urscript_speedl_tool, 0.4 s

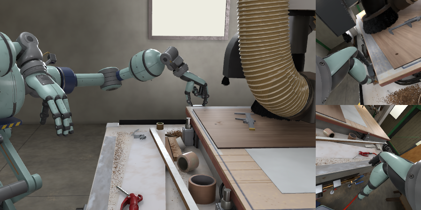R -262 272 875, 0 100 0, 75 0 -66, 96, tips 15 -12 123, 21 106 124, 4 106 125, -13 107 122. L 161 328 1351, 5 99 -10, -99 4 -12, 23, tips 15 -19 124, 15 -70 126, 6 -45 63, -10 -42 56. Camera 439, 0 24 97, 100 -1 0

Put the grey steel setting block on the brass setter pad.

speedl(in_tool([0.000, 0.000, 0.000, 0.00, 0.00, 0.00]), a=5) # right
rq_move(0) # right
set_thumb([0.000, 0.000, 0.000]) # right
set_index([0.000, 0.000, 0.000]) # right
set_middle([0.000, 0.000, 0.000]) # right
set_ring([0.000, 0.000, 0.000]) # right
speedl(in_tool([-0.001, 0.000, 0.007, 0.00, 0.00, 0.00]), a=5) # left
rq_move(234) # left
set_thumb([0.000, 0.000, 0.000]) # left
set_index([0.000, 0.000, 0.000]) # left
set_middle([0.000, 0.000, 0.000]) # left
set_ring([0.000, 0.000, 0.000]) # left
